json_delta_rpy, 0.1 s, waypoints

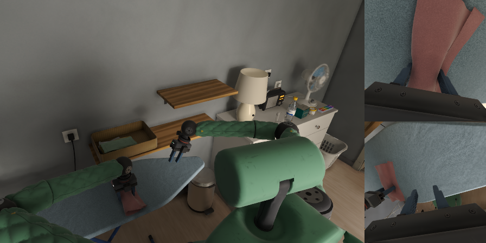R 753 -153 90, 0 43 -90, 0 -90 -43, 39. L 712 145 0, 0 0 -100, 0 -100 0, 61. Base. Camera -119 344 975, 72 -45 -53, -50 -86 4

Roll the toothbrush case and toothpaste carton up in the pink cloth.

{"right": {"position": {"x": -0.1, "y": 0.5, "z": -0.2}, "rotation": {"roll": -0.5, "pitch": -0.1, "yaw": -0.4}}, "left": {"position": {"x": 0.0, "y": 0.3, "z": 0.7}, "rotation": {"roll": -0.1, "pitch": 0.5, "yaw": -0.1}, "grip": 0.54}, "base": {"forward": -0.1, "left": 0.0, "turn_left": 0.0}}
